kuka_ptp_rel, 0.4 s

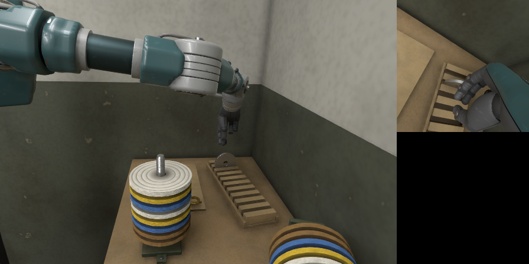R joints 82 24 -98 64 97 -56 -23, 639 -49 176, -14 -21 -97, 49 84 -25, 7, tips 16 36 123, 23 58 124, 6 58 124, -10 40 65, -21 39 58. Torso joints 776. Base. Camera 135 -718 527, 48 80 -36, 86 -50 4

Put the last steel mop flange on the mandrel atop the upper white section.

PTP_REL {A1 -8.31, A2 -3.81, A3 7.03, A4 -6.97, A5 2.71, A6 10.82, A7 -25.00}
GRIP(15.6)
SET_thumb({thumb_x -0.9, thumb_y -5.5, thumb_z 2.5})
SET_index({index_x 1.0, index_y 4.3, index_z 1.3})
SET_middle({middle_x 0.0, middle_y 3.5, middle_z 1.9})
